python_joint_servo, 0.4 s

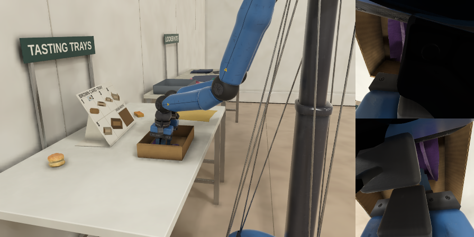R joints -17 13 65 11 -68 -79, 510 -45 22, 12 22 -97, 99 4 13, 24. L joints -23 14 64 -2 -70 -62, 504 40 20, 13 -2 -99, -99 -7 -13, 12. Torso joints 843. Base. Camera 61 1185 531, 28 -92 -28, -96 -29 -2
right.servo_j([-0.296, 0.226, 1.134, 0.186, -1.184, -1.383])
right.gripper.move(0.024)
left.servo_j([-0.409, 0.251, 1.109, -0.036, -1.228, -1.081])
left.gripper.move(0.012)
torso.move(0.843)
base.move(0.000, 0.000, 0.000)

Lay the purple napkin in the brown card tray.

right.servo_j([-0.291, 0.268, 1.070, 0.190, -1.180, -1.391])
right.gripper.move(0.045)
left.servo_j([-0.394, 0.288, 1.052, -0.025, -1.222, -1.099])
left.gripper.move(0.046)
